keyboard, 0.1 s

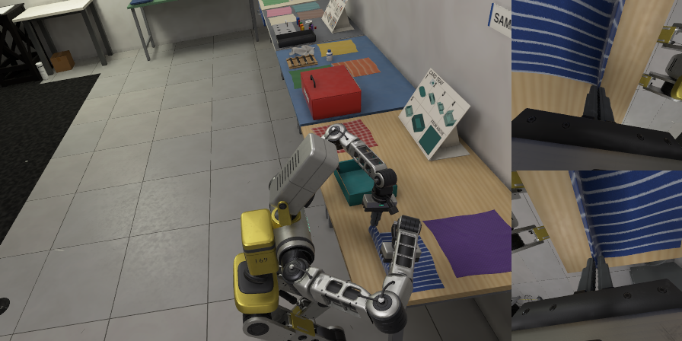R 291 1125 865, -16 99 0, 99 16 4, 6. L 283 1125 1101, -16 99 -1, -99 -16 -3, 2. Base. Camera 2006, -9 59 80, 99 15 0

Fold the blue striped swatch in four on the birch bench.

R> d16 r1 w1 j1 x1 L> d15 r1 j1 x1
